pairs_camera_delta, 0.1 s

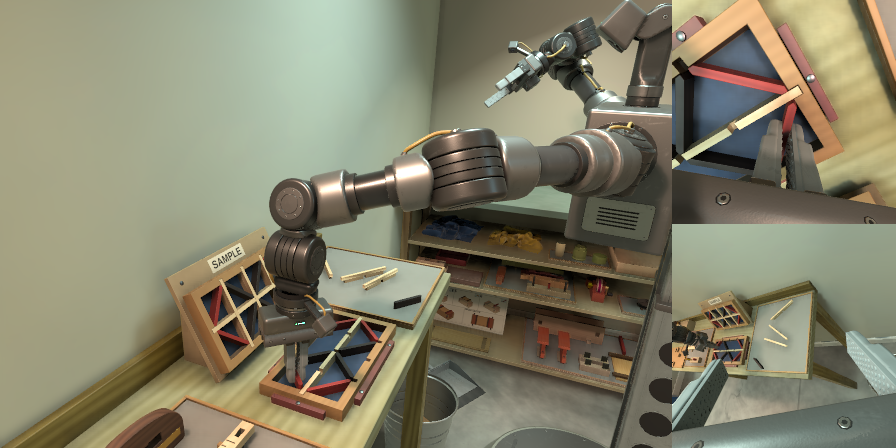R 432 -352 1254, -81 59 0, 8 11 99, 110. L -66 245 761, -3 95 32, -93 9 -35, 6. Camera 509, 2 -95 -32

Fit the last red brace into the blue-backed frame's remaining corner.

R: position x=-2 y=+1 z=+0 rotation rx=+0.0 ry=+0.1 rz=-0.1 | L: position x=+0 y=+13 z=+5 rotation rx=-0.1 ry=+0.1 rz=-0.2 grip=-6
